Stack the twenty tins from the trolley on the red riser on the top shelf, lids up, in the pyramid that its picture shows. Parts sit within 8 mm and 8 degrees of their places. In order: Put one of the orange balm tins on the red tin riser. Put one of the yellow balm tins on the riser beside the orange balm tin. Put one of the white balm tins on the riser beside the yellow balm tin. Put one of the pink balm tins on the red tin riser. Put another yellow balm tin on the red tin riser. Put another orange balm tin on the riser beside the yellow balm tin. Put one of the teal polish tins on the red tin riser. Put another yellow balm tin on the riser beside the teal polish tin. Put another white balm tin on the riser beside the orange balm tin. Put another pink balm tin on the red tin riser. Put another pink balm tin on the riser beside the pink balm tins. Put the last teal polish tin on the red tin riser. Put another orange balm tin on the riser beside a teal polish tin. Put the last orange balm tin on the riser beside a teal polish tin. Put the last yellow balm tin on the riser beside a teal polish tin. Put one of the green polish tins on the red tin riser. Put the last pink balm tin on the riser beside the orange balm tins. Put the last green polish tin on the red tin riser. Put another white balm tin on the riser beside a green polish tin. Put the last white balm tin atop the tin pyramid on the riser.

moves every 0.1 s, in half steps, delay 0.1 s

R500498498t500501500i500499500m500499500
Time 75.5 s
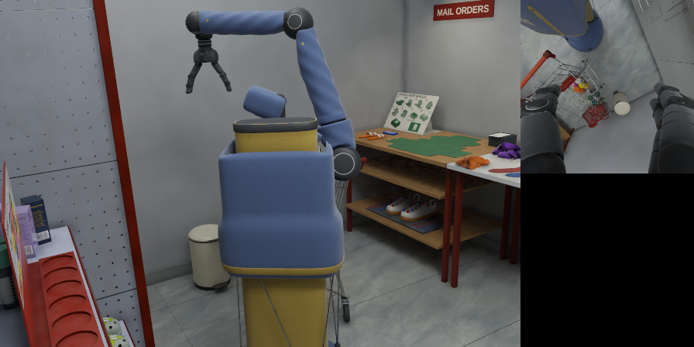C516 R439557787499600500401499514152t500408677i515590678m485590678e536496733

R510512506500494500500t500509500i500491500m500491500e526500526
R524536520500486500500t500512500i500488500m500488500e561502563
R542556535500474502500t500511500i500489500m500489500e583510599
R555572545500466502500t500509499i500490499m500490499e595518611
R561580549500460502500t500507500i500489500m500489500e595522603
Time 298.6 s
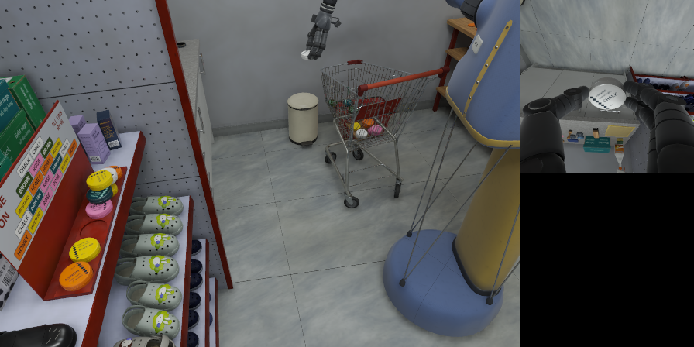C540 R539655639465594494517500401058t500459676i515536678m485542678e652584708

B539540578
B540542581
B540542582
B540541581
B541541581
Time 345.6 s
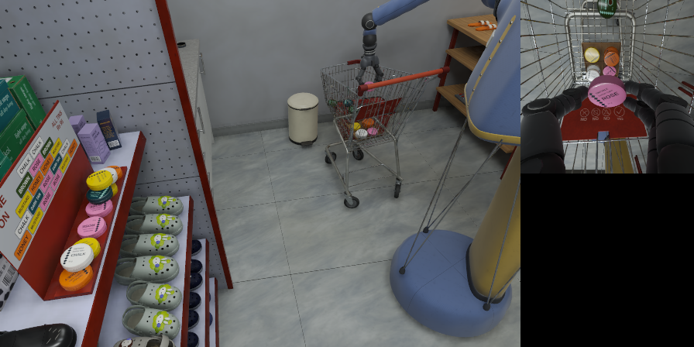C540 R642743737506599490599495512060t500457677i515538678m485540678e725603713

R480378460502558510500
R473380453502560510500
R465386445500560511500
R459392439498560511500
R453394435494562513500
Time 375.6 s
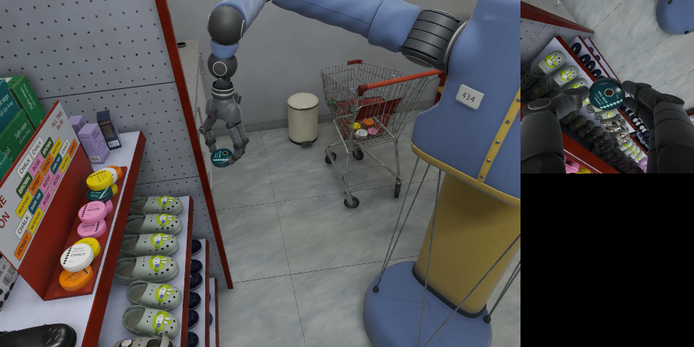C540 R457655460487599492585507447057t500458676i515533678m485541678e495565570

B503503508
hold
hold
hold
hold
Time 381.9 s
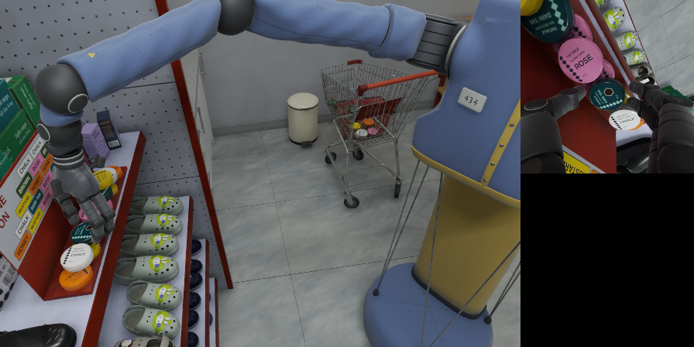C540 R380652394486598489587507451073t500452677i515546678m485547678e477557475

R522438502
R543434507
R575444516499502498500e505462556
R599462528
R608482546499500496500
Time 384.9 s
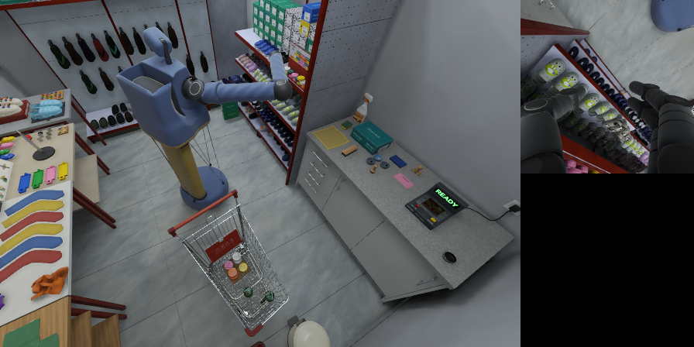C553 R539754645505599516404500527073t500452677i515546678m485547678e529665519

B472480436
B470479430
B468477425
B466476422
B465475420
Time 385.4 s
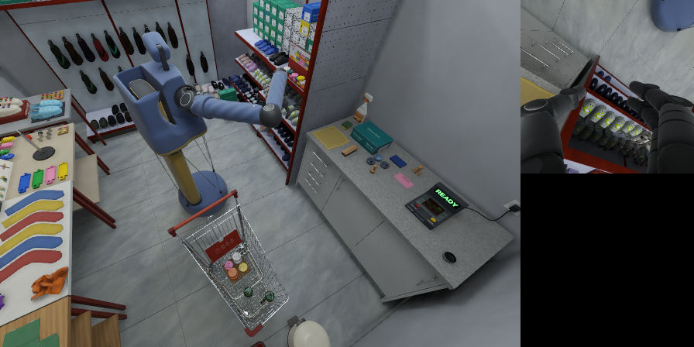C553 R544754575509599515414500550073t500452677i515546678m485547678e502665454

B464475418
B464475418
B465475418
B466476420
B467477424
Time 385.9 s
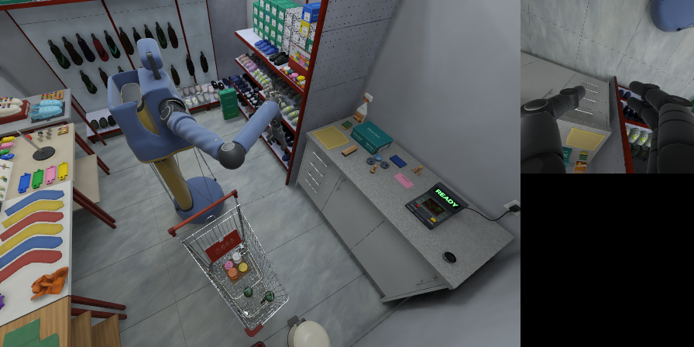C553 R530754500512599512430500572073t500452677i515546678m485547678e462664401

B469478428
B472480433
B474481440
B477483447
B481486455
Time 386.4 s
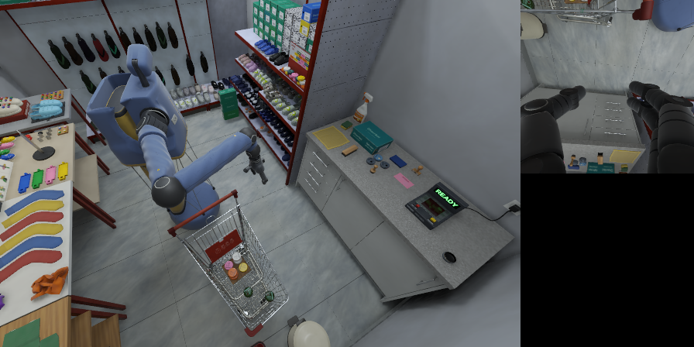C553 R499754436515599508451500587073t500452677i515546678m485547678e408664357

B485489464
B489492474
B493494483
B497497492
R498496502500500500500
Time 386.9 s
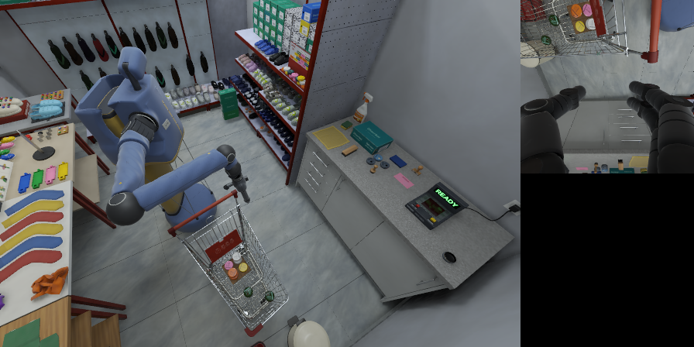C553 R478754409516599506462500593073t500452677i515546678m485547678e379664342

hold
R496496502
hold
hold
hold
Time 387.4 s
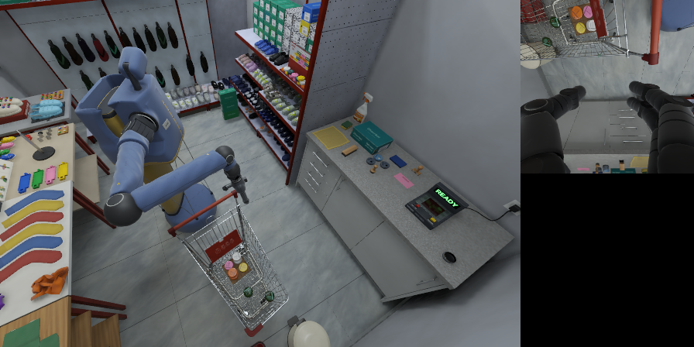C553 R478754408516599506463500593073t500452677i515546678m485547678e377665341

hold
R492518482498496500500t500497500i500504500m500503500
R484540460498492500500
R476558438498490498500i500503500
R472570426498486498500
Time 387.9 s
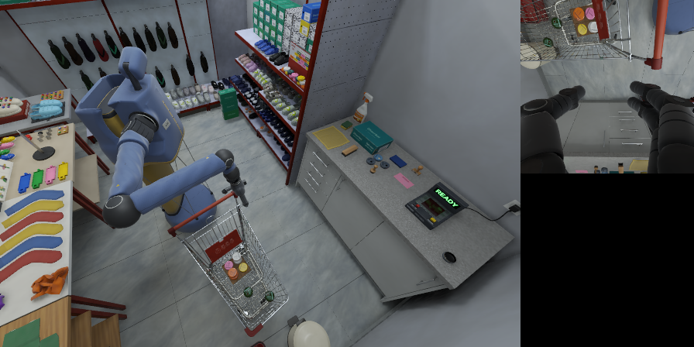C553 R476758404515599506460501592077t500450677i515549678m485549678e374668340

R470580420496482498500
R470584418494480498500e440554476
R470588418494478498500e442550480
R472588420494478498500e444550482
R472592420494478498500e448544486
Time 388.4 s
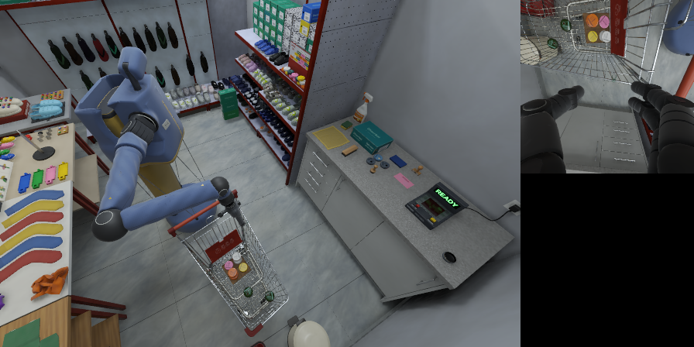C553 R468783381515599506443504582078t500449677i515550678m485549678e356685333

R474592420494476498500
R476592424494474496500
R476596426494474496500
R476602430494474498500
R480604434494476498500
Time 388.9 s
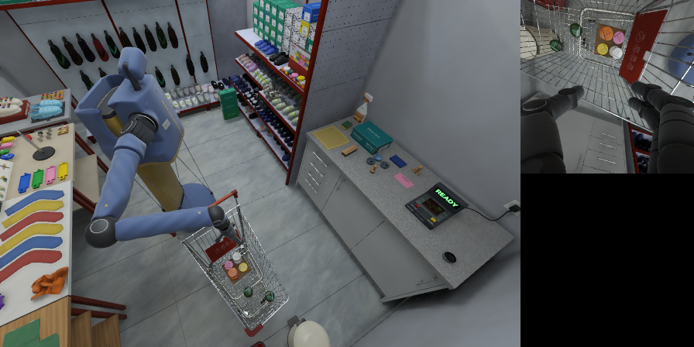C553 R462806362515599506427507568078t500449677i515550678m485549678e348692331

R486608442494476498500
R488610450494476496500e526504504
R490616460494476496500e544498506
R492618470494476496500e560500510
R494620478494478496500e574510514
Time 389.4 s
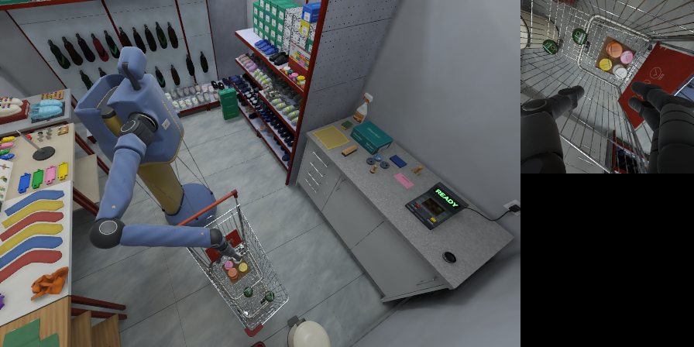C553 R457840346514599505412511547078t500449677i515550678m485550678e357694333

R494620482494480498500e580520522
R488622488496480498500e582530524
R484624494496482496500e586538528
R482620498498488496500
R480616502498492498500
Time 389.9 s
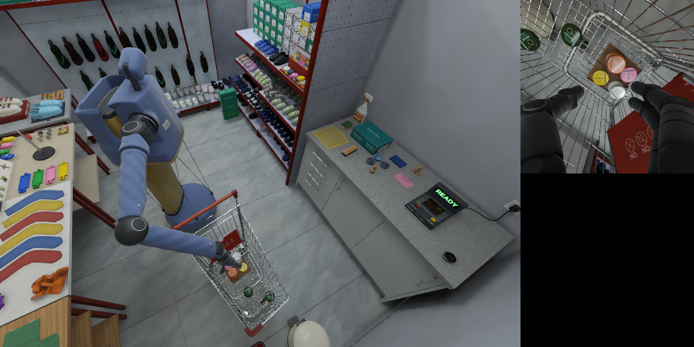C553 R454874341514599503405513530079t500449677i515550678m485550678e377702338

R482608500
R488600500
R494578500
R498558504e526560522
R500532502500500498500e508542512
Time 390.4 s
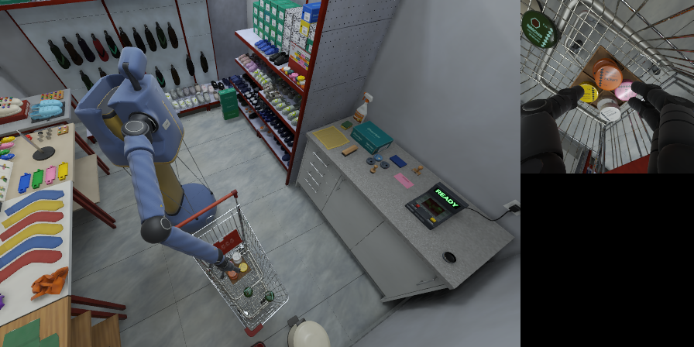C553 R451901340514599503405513528079t500449677i515550678m485550678e389718344

Re504524506
hold
hold
hold
hold
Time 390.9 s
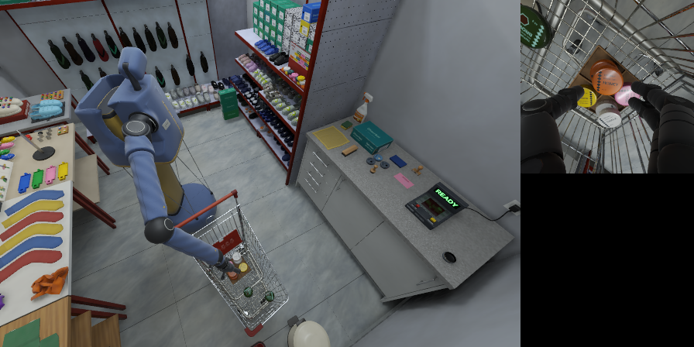C553 R451903340515599503405513528079t500449677i515550678m485550678e388719345

R498496500
R498494498
hold
hold
hold
R500510500500496500500e506524508
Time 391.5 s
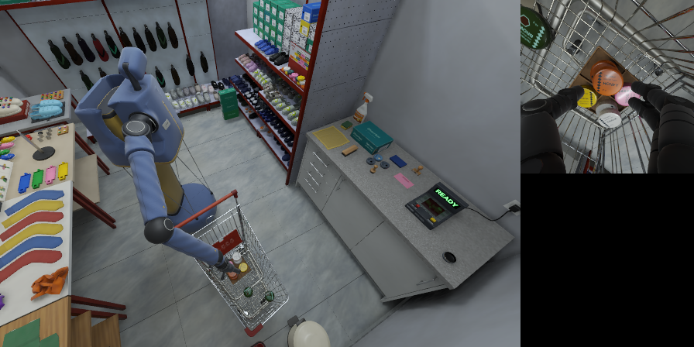C553 R451903339515599503405513528079t500449677i515550678m485550678e388719344

R502526500500492500500e506542512
R502534500498492500500e506550514
R502532498498496500500e504548514
R500526498500498500500e506540514
R500518500e506534512
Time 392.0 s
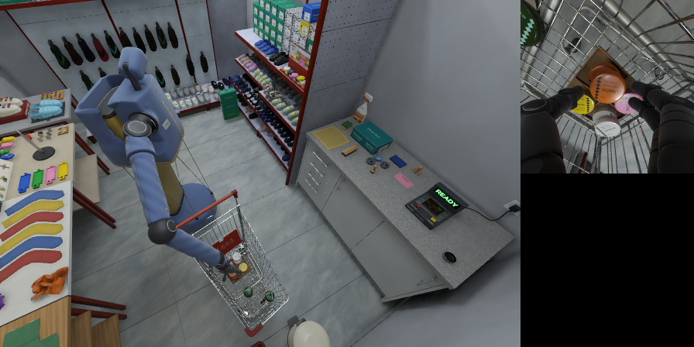C553 R452911339514599504404513523079t500449677i515550678m485550678e388727346

R500508500e502524508
hold
hold
hold
R500496502t500504500i500496500m500496500
Rt500505500i500495500m500495500
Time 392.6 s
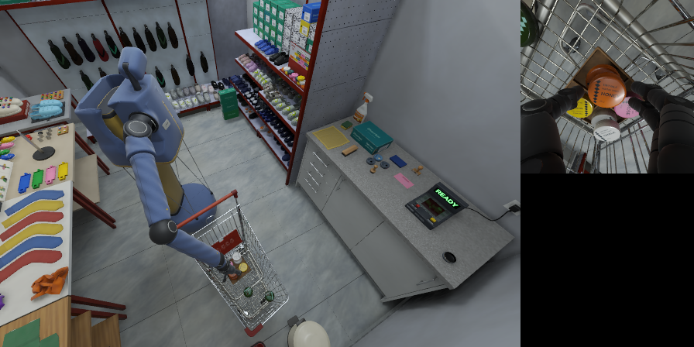C553 R452913338514599504404513523079t500449677i515550678m485550678e388730347

Rt500505500i500495500m500495500
Rt500505500i500495500m500495500
Rt500505500i500495500m500495500
Rt500505500i500495500m500495500
Rt500505500i500495500m500495500
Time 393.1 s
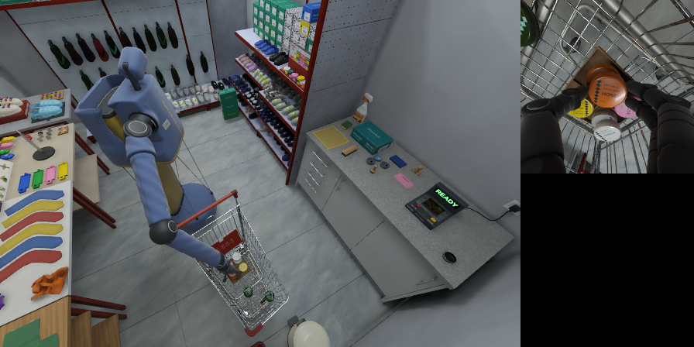C553 R452913338514599504404513523063t500457677i515542678m485542678e388730347

Rt500500499i500499500m500499500
Rt500504499i500497499m500497499
Rt500509498i500494499m500494499
R498494502t500514498i500491499m500491499
R496478504t500513498i500491499e488500494
R494458506i500490499m500490499e468490482
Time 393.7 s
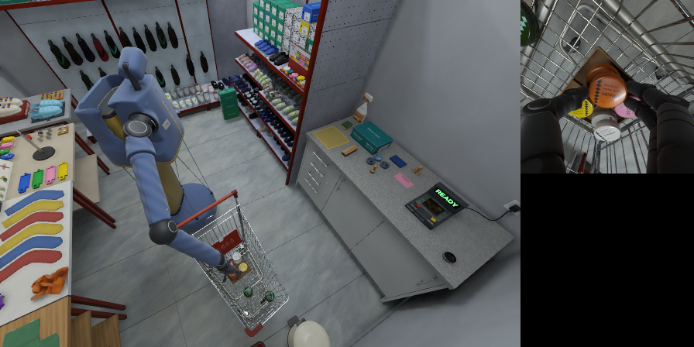C553 R452913339514599504404513523060t500459676i515541678m485541678e388730347

R492434508e450476472
R492414510m500490498e446464468
R500394510i500490498
R510382510
R518374510500504502500
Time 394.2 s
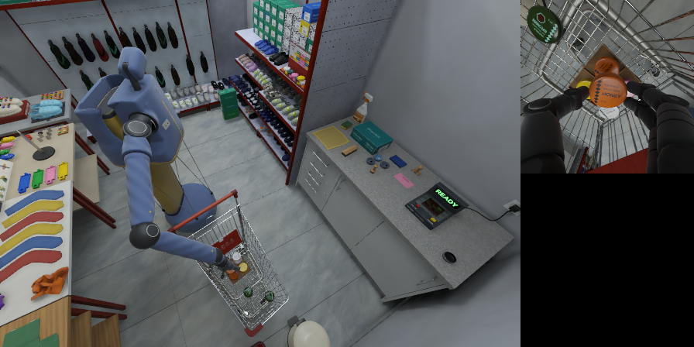C553 R452892341515599503404514523060t500459676i515541678m485540678e374720339

R520372508502508502500
R520372508504514502500
R516370510504520502500
R512370516504524502500
R508374520504526502500
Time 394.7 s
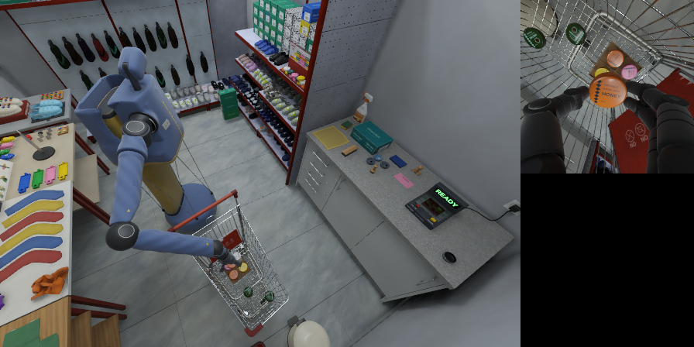C553 R456855343515599503408513536060t500459676i515541678m485540678e356705333

R506372526504528502500
R506374534504528502500
R508376542506528502500
R510380550506530502500
R514382560506532502500
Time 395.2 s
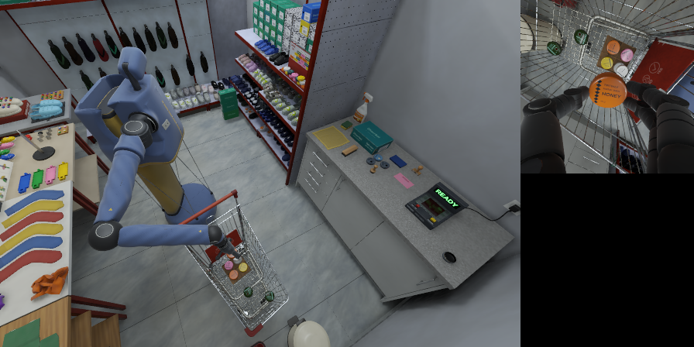C553 R458822352516599503420511559060t500459676i515541678m485540678e346699331

R516388568506532502500
R518394574506532502500
R520396576504530502500
R518414568504526502500
R516430558504522502500
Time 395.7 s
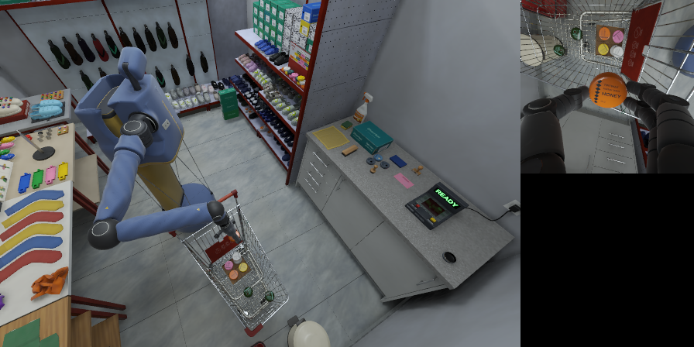C553 R464796369517599501439509579060t500459676i515541678m485540678e350696332

R514440552504518502500
R518430562504520502500
R522416576504524502500
R520418574504524502500
R516436560504518502500
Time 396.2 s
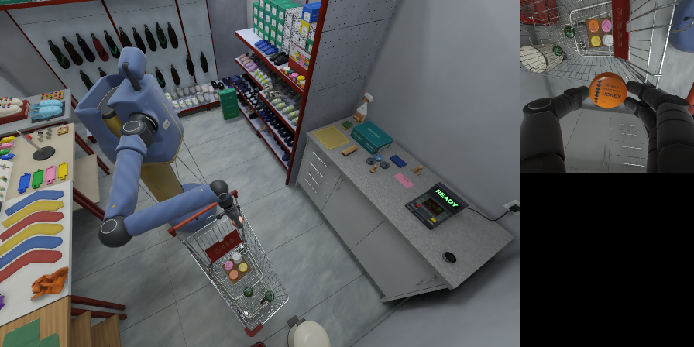C553 R469777385516599501457506590060t500459676i515541678m485540678e362694334

R512450546502512502500e532440512
R510452542502512500500e528434512
R512440552502514500500e534422516
R520420568502518500500e550414524
R522414580502520502500e556414528
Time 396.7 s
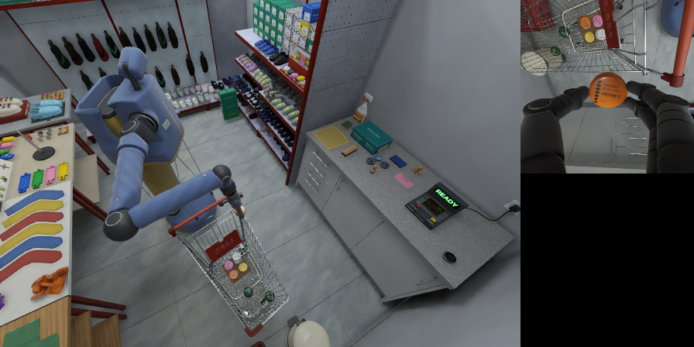C553 R472768394516599502464504593060t500459676i515541678m485540678e368685335

R522416578502520502500e552412530
R516434564502514500500e536420528
R506464532502506500500
hold
hold
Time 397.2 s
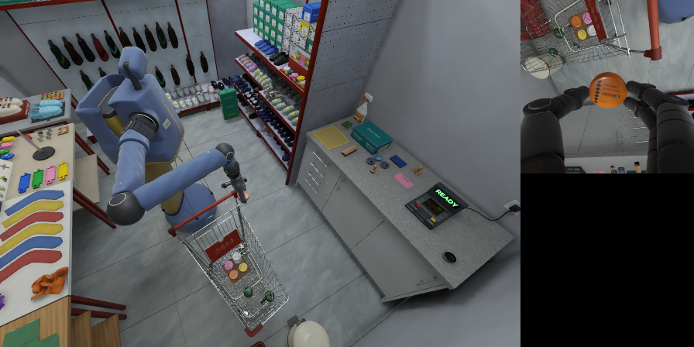C553 R477753408516599501476502597060t500459676i515541678m485540678e379666342

hold
hold
hold
R498496508
R498496508
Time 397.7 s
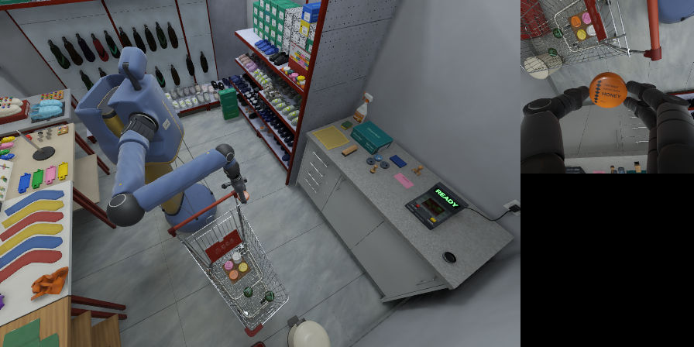C553 R477754408516599502476502597060t500459676i515541678m485540678e379666342

hold
hold
hold
B501501503
B504504511
R498496504 B508509521
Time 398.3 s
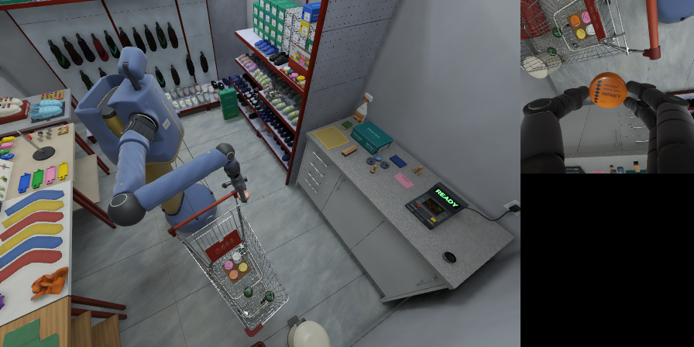C553 R478754409516599502475502597060t500459676i515541678m485540678e380665342

B513513531
B516516539
B519520548
B522524556
B524527563
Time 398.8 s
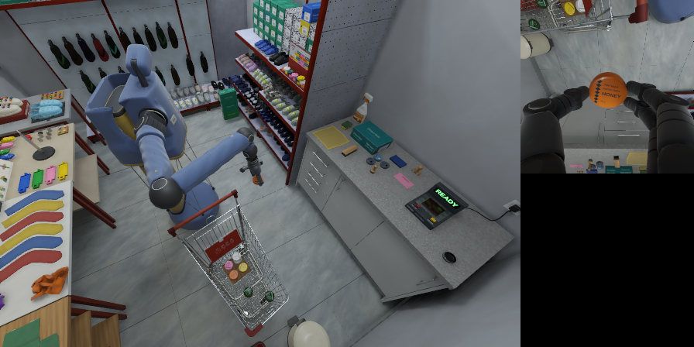C553 R505754448515599505459502591060t500459676i515541678m485540678e420665367

B526529569
B528531574
B530532577
B531534581
B531535582
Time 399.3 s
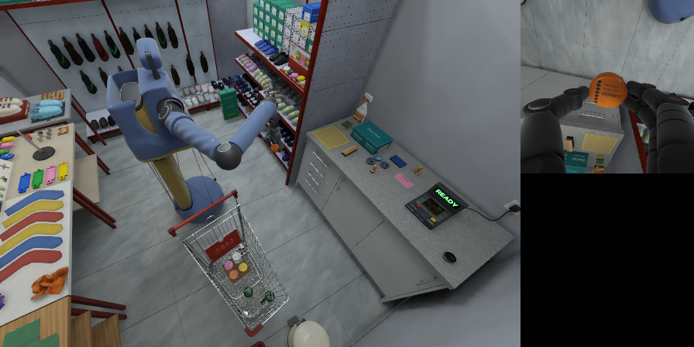C553 R532754513514599508438502579060t500459676i515541678m485540678e464665407

B531535583
B531535582
B530535581
B529533576
B528530572
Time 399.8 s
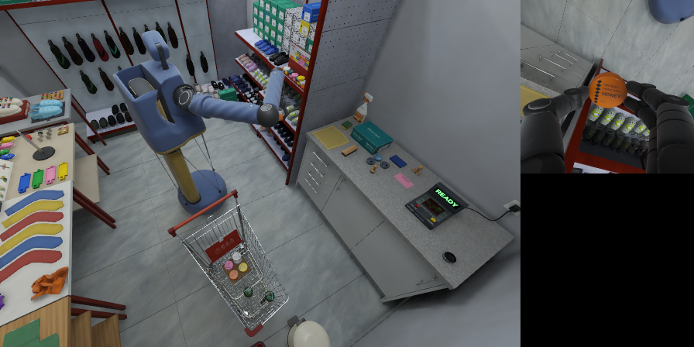C553 R542754606510599512416502554060t500459676i515541678m485540678e515665491

B526528567
B523525560
B520523554
B517518544
B514515536
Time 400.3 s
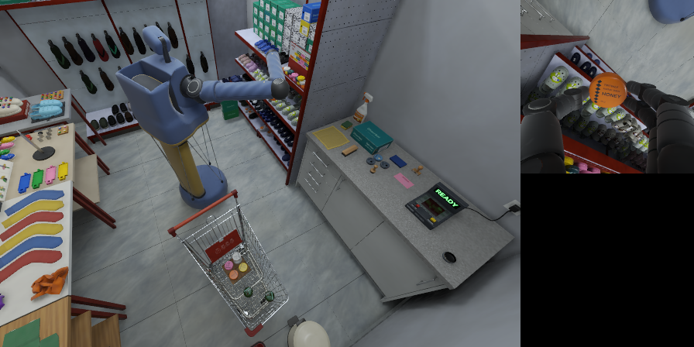C553 R531754666508599514406502535060t500459676i515541678m485540678e530666547

B511511527
B507507518
hold
hold
hold
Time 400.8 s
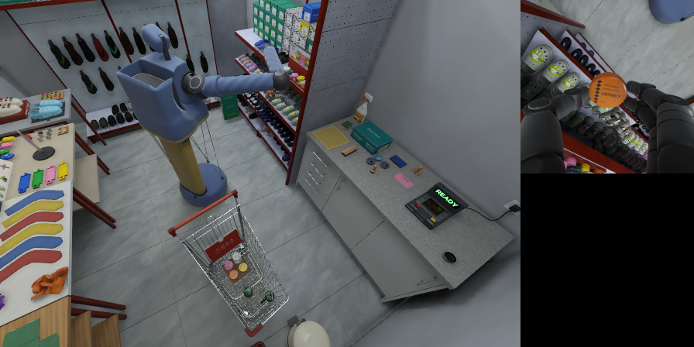C553 R527754681507599514405502530060t500459676i515541678m485540678e532666562

hold
hold
R512486522e498480512
R530474538e496464526
R544464554e496460546
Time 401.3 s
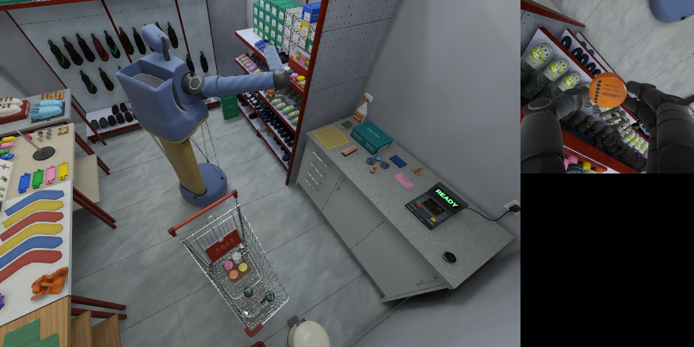C553 R529752683507599515405502530060t500459676i515541678m485540678e532664564

R554462564500502498500e498468556
R564456574e496466570
R570456578
R572456582500502498500
R574458582e487458590
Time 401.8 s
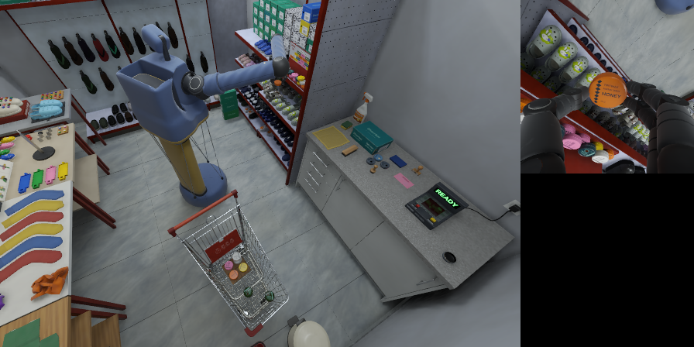C553 R549741704506599514405502531060t500459676i515541678m485540678e531651585

R576462580500502496500e479448592
R580462580e477458596
R582470578e479478602
R584476576
R584486572500502494500
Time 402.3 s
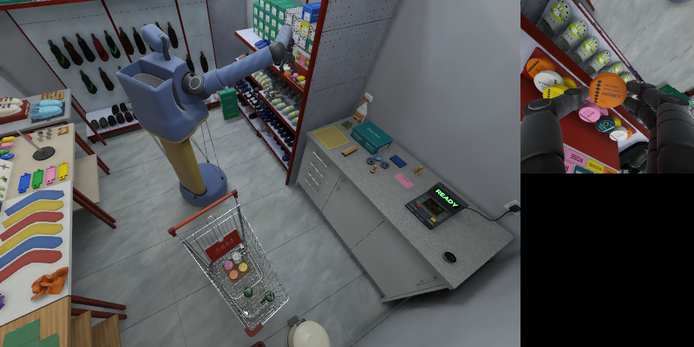C553 R569734722506599513405502532060t500459676i515541678m485540678e526642606

R582494570
R572506556
R562514544
R542522526
R524522516
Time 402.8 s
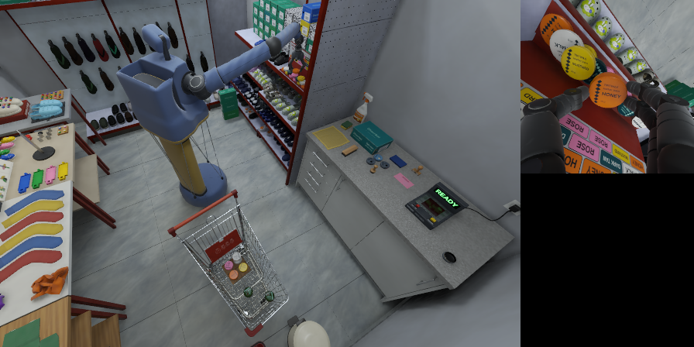C553 R590736738507599512405503533060t500459676i515541678m485540678e521645634

R510514506
hold
hold
hold
R498506498
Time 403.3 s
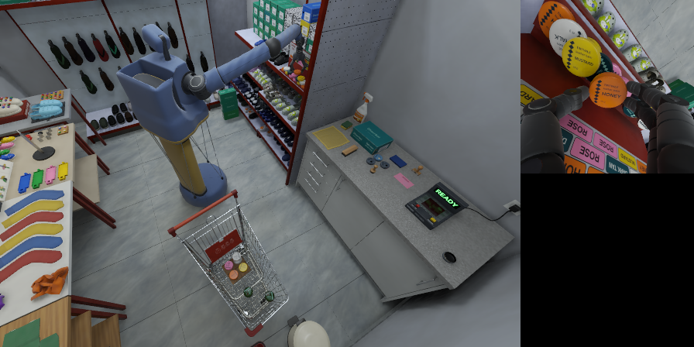C553 R592739739508599513406504533060t500459676i515541678m485540678e521648638

R498516500500502500500
R498522500
R496522500
R496518498
R496512498
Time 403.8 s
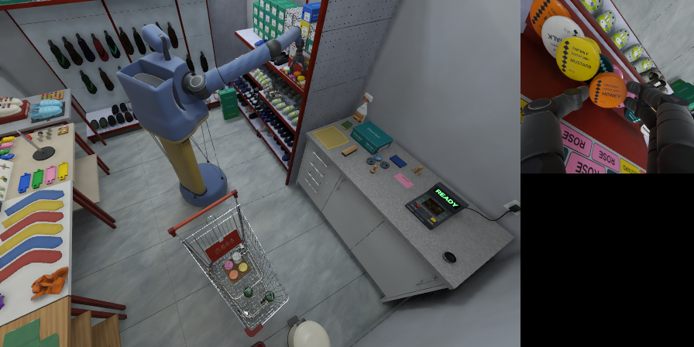C553 R593745739508599513406504533060t500459676i515541678m485540678e522651638

hold
R494498498
hold
hold
Rt500509499i500493499m500493499
Rt500503500i500497500m500498500
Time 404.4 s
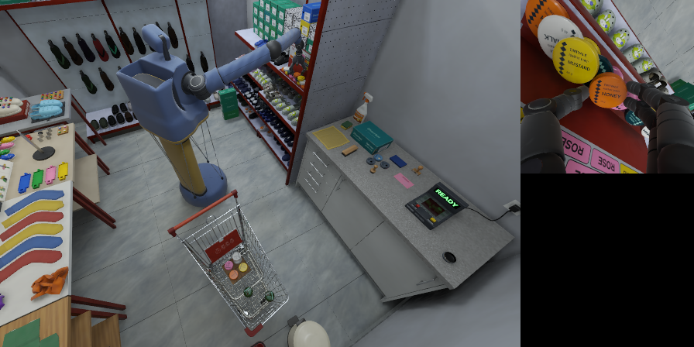C553 R593746739508599513406504534060t500458676i515541678m485540678e522652637

Rt500499500i500501500m500501500
Rt500498500i500502500m500502500
R496498498500502500500t500497500i500504500m500503500
Rt500496500i500504500m500504500
R496496500500500500500t500496500i500504500m500505500
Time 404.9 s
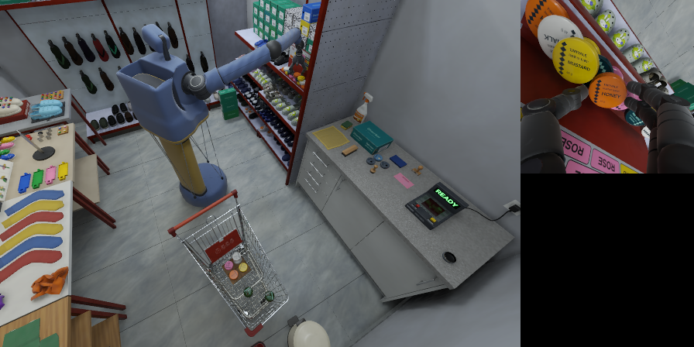C553 R593746739508599513406503534065t500455677i515543678m485543678e522652637

hold
Ri500502500
hold
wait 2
R496478498
R492456496
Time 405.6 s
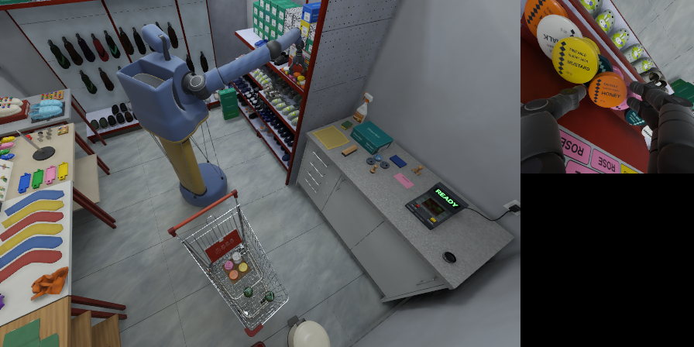C553 R593746739508599513406503534073t500452677i515547678m485547678e522651638

R478436488
R460432476
R432444458
R408464443500500502500
R400490429502500504500e527494394
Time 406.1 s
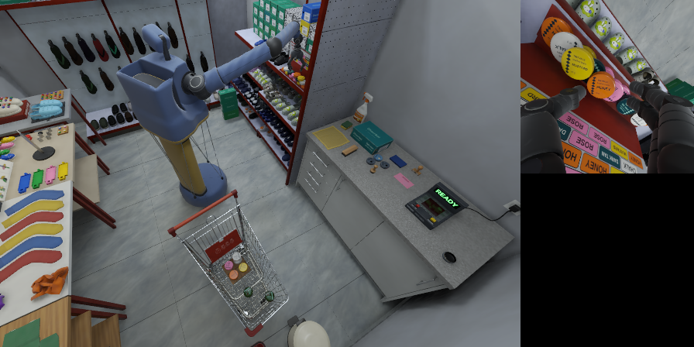C553 R585732735509599513406504534073t500452677i515547678m485547678e523644628

R400510419e527508390
R406526415e525520394
R410534415500500504500e523530400
R409540413e521538400
R411542413500500506500e519544406
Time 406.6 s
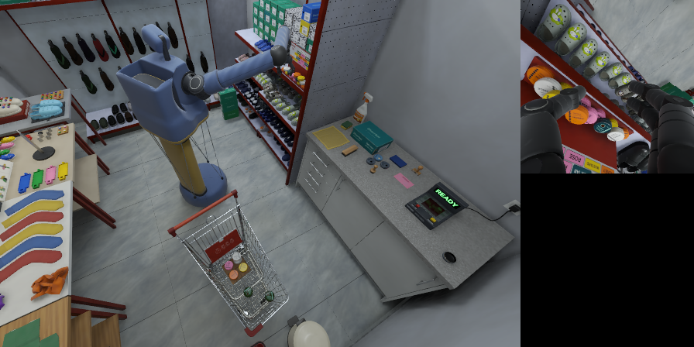C553 R559735715509598515406503534073t500452677i515547678m485547678e529645596

R413544410e515546406
R417546410500500504500e511546410
R419548412500498504500e508550414
R426542420e506548422
R440536432e504544438
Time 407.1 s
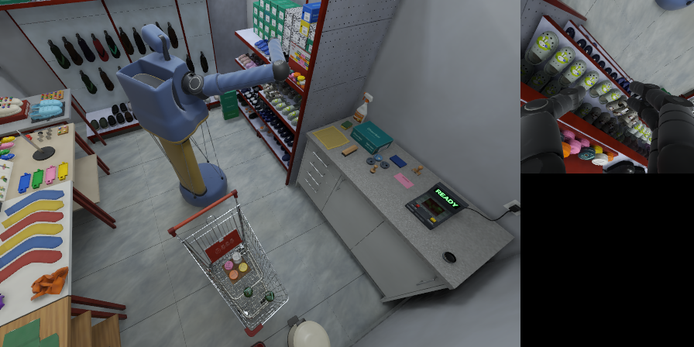C553 R537747692508598517406502534073t500452677i515547678m485547678e531656571

R452528448e502532452
R472516472e502522472
R488506490500500502500e500510488
hold
hold
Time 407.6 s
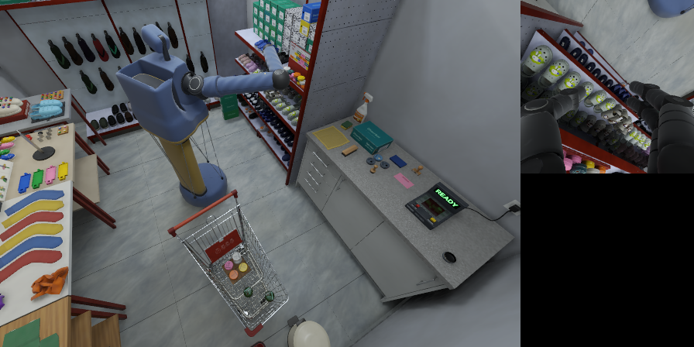C553 R527754681507598517406500534073t500452677i515547678m485547678e531662561

R496496498
hold
B499499498
B495497492
B489493482
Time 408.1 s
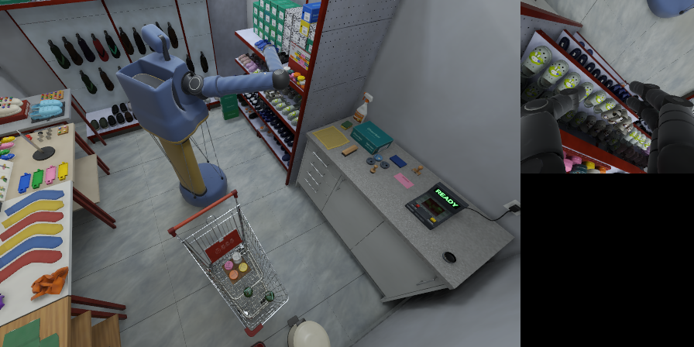C553 R528754680506598517406500534073t500452677i515547678m485547678e530662558

B483489472
B478485463
B472482454
B466479444
R494496500500500500500 B463477438
